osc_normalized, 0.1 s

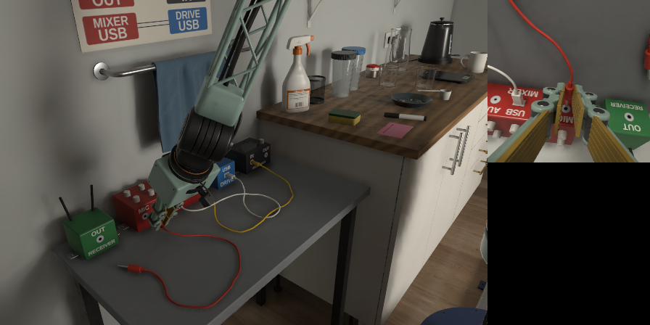R 636 -744 62, 0 -59 -81, 100 0 0, 13. Camera 1062 -55 584, -66 -62 -43, -67 74 -3

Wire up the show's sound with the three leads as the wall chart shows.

[0.002, -0.017, 0.000, 0.000, 0.000, 0.000, 1.00]
